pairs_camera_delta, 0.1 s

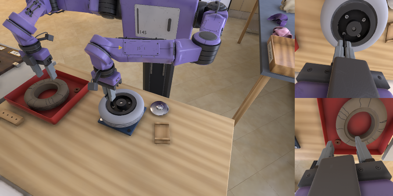R -438 -102 719, -2 68 73, -98 -17 13, 56. L -148 -7 664, -2 68 73, 90 33 -29, 8. Base. Camera 637, 2 -68 -73

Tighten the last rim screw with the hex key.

R: position x=+0 y=+0 z=+0 | L: position x=+4 y=+0 z=+0 rotation rx=+0.8 ry=-27.9 rz=-30.1 grip=-8 | base forward=+0 left=+0 turn_left=+0.0
